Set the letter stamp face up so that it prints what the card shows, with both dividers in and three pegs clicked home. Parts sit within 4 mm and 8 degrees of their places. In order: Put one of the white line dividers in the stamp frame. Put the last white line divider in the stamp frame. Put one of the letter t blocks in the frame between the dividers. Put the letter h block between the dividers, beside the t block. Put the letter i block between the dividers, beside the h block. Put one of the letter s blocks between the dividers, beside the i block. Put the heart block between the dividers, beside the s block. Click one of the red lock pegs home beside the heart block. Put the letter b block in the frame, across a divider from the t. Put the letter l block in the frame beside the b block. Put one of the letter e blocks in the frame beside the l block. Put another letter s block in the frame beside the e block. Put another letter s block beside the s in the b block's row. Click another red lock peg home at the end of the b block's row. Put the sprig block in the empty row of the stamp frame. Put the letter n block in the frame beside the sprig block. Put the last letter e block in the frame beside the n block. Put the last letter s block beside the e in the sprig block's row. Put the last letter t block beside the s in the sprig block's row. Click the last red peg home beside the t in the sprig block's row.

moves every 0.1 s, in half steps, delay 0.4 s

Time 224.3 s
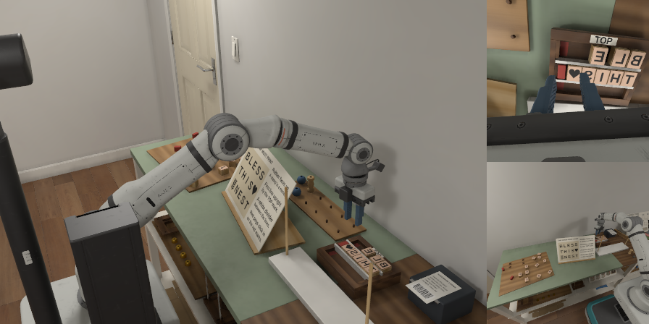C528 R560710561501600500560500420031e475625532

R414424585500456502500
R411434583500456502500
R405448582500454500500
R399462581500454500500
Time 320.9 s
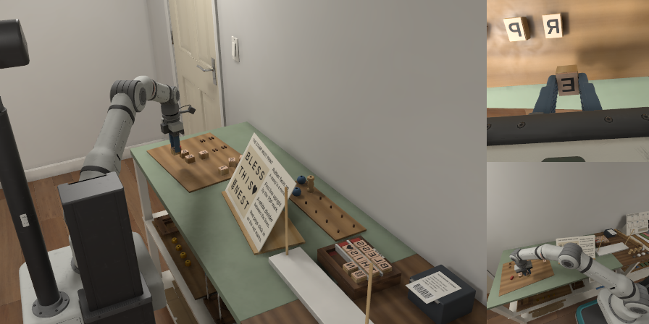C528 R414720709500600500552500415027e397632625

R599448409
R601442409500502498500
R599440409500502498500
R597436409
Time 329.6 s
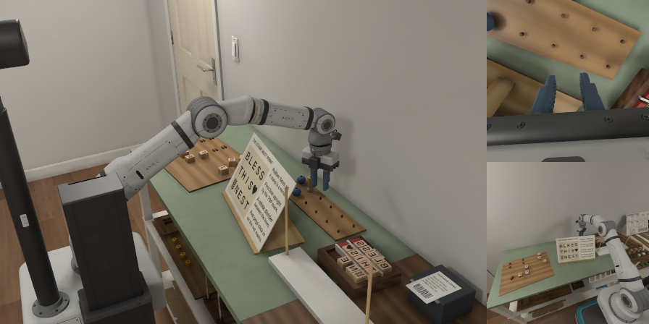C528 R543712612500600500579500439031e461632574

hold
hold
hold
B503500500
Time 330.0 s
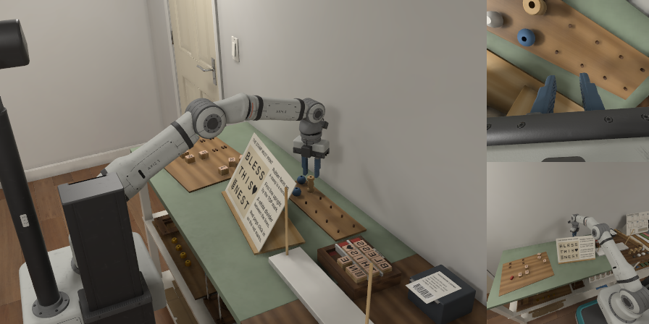C528 R539711628500600500586500449031e460636583

B512500501
R498500502 B525500502
B534500503
B538500505
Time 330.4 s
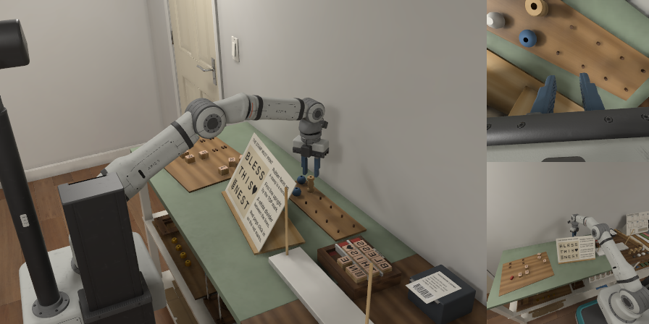C528 R539711629500600500586500449031e459636583

B534500506
B524500506
hold
hold
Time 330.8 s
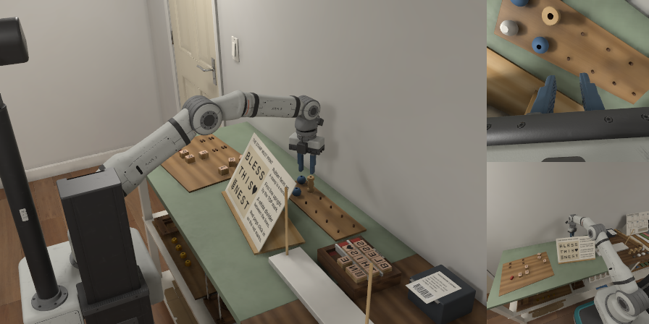C528 R535711637500600500586500449031e456636591

hold
hold
hold
hold
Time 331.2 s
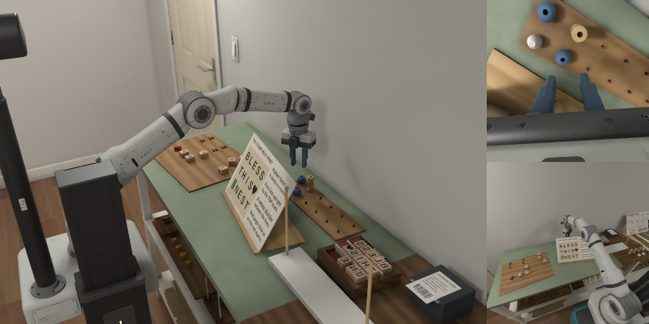C528 R530711647500600500586500449031e452636600

hold
hold
R493496528500496500500 B500500500
R482492560500490500500
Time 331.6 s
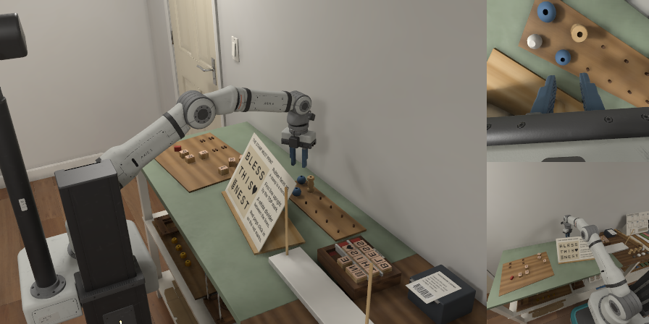C528 R531711646500600500586500449031e451636600

R465492600500482500500
R452492616500478500500
R440496620500476500500
R431500616500474500500
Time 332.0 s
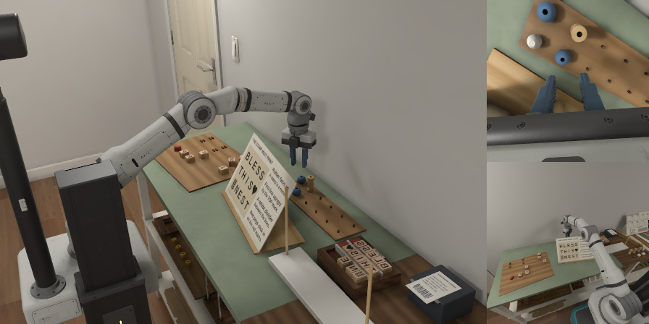C528 R530711647500600500587500450031e451636601

R420506608500474500500
R412512599500476500500
R404516588500476500500
R399520581500474500500
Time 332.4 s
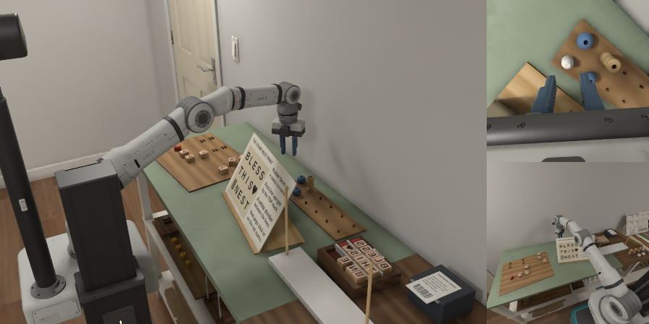C528 R523709666500600500592500461031e448645612

R395522574500474500500
R395526572502476502500
R394534568502476502500
R396540563500476500500
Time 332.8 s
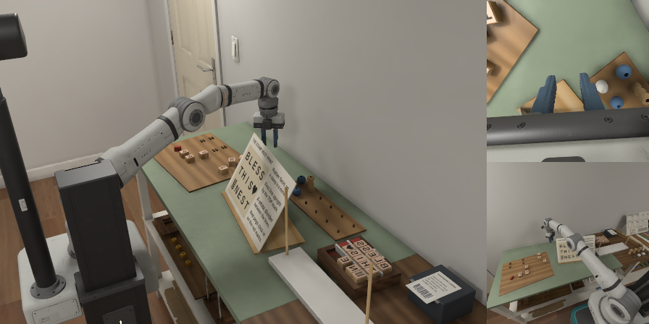C528 R504711690500600500598500479031e440647623

R412546550500480500500
R437548534500486500500
R468542514
R489532504
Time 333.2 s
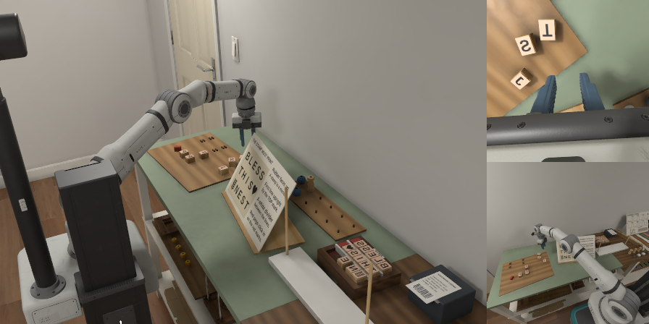C528 R483717704500600500600500497031e429643630

R500518500
R502508500
hold
hold
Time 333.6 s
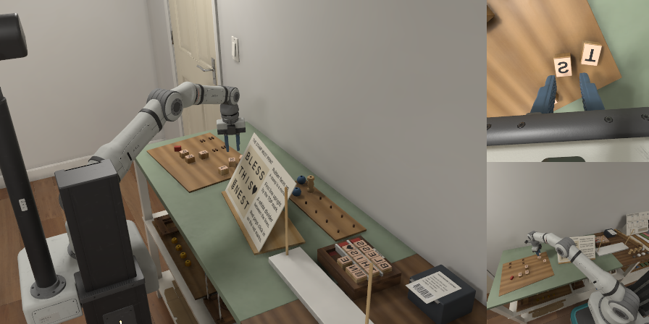C528 R469726712500600500600500508031e422644635

hold
R496514501500498502500
R492528501
R492538501
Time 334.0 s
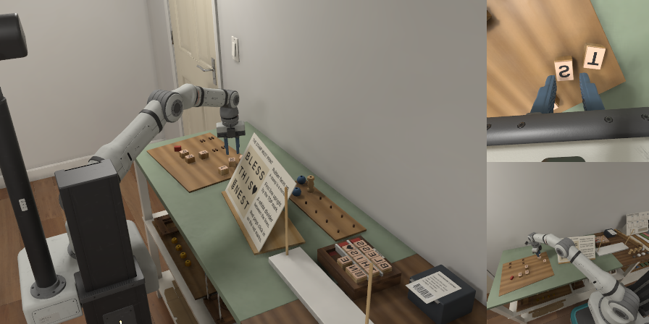C528 R469729712500600500600500507031e423645635

R496536501
R498532500
R498526500
R500514500
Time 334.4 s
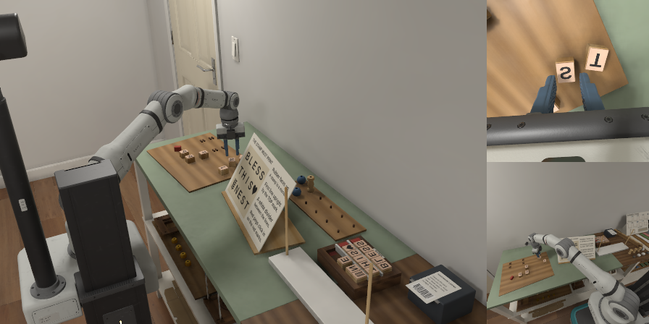C528 R468731712500600500600500508031e423646636

R500504500
hold
hold
R500500500500500500469
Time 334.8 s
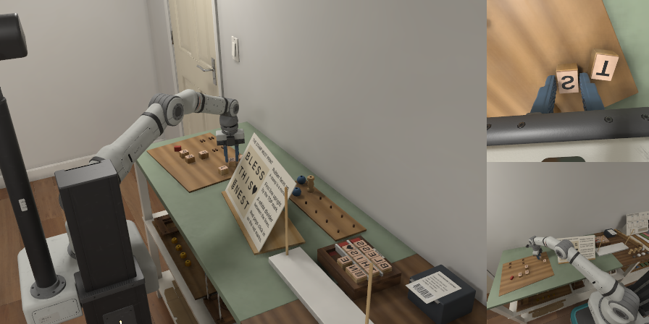C528 R468738712499600500600501508031e423649637

hold
hold
hold
R500498500
R500486500
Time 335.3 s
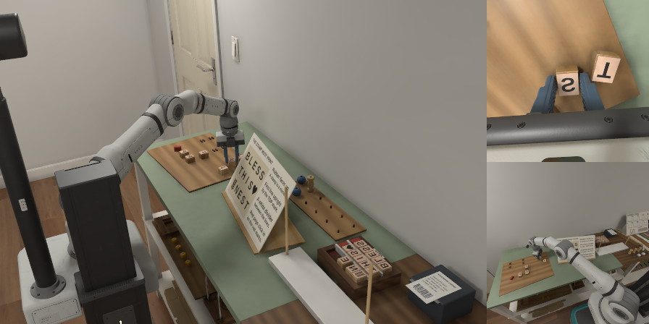C528 R468739712500600500600500508031e423649637

R500472500
R500454500
R504444497
R520434486500504500500
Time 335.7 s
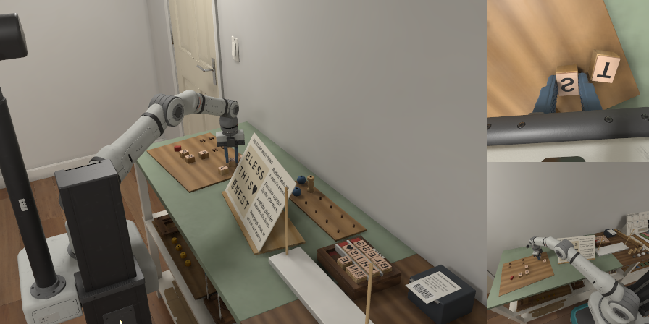C528 R468739712499600500600501508027e423649637

R543430470500510500500
R570432451500518500500
R590436437500524500500
R601446429500526500500
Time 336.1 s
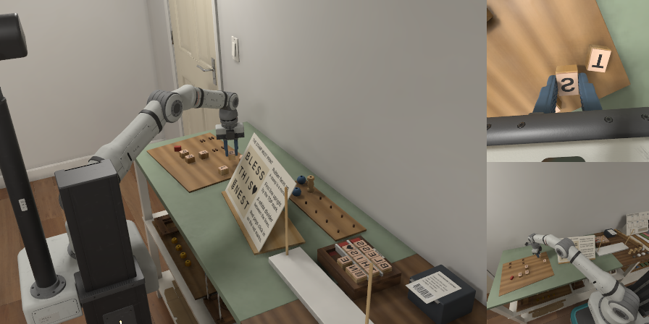C528 R468729712500600500600500508027e422645636

R601454427500526500500
R598460425498526500500
R594458422498526498500
R588460413500526498500
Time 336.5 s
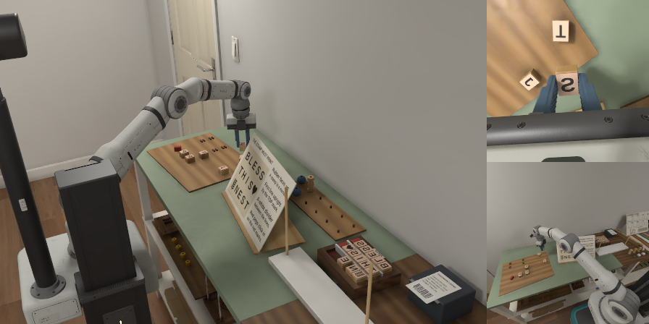C528 R483716702500600501600500495027e427639629

R583462406500524500500
R577472397500526500500
R570482390500526500500
R560490382500526500500
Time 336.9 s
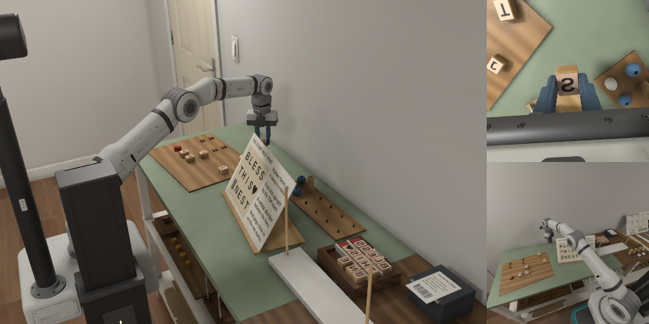C528 R503707686500600500597500477027e437639621

R552498373500526500500
R547508368498526500500
R543512364498524500500
R540512361500524498500
